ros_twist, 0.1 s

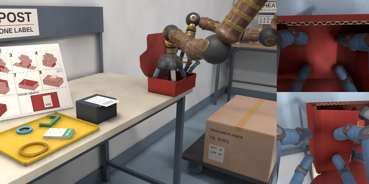R 646 -177 945, -1 34 -94, 70 68 24, 63, tips 0 -42 179, 41 0 179, 0 41 179, -42 0 179. L 644 -23 871, 0 0 -100, -70 71 0, 79, tips 0 49 179, 51 0 179, 0 -50 179, -50 0 179. Base. Camera -36 1197 1264, 56 -78 -29, -81 -59 0

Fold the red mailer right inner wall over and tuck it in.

right_twist: {linear: {x: -0.002, y: 0.013, z: -0.067}, angular: {x: -0.62, y: 0.00, z: 0.00}}
right_gripper: {position: 0.065}
right_thumb: {thumb_x: 0.000, thumb_y: 0.000, thumb_z: 0.000}
right_index: {index_x: 0.000, index_y: 0.000, index_z: 0.000}
right_middle: {middle_x: 0.000, middle_y: 0.000, middle_z: 0.000}
right_ring: {ring_x: 0.000, ring_y: 0.000, ring_z: 0.000}
left_twist: {linear: {x: 0.000, y: 0.000, z: 0.000}, angular: {x: 0.00, y: 0.00, z: 0.00}}
left_gripper: {position: 0.081}
left_thumb: {thumb_x: 0.000, thumb_y: 0.000, thumb_z: 0.000}
left_index: {index_x: 0.000, index_y: 0.000, index_z: 0.000}
left_middle: {middle_x: 0.000, middle_y: 0.000, middle_z: 0.000}
left_ring: {ring_x: 0.000, ring_y: 0.000, ring_z: 0.000}
cmd_vel: {linear: {x: 0.000, y: 0.000}, angular: {z: 0.00}}
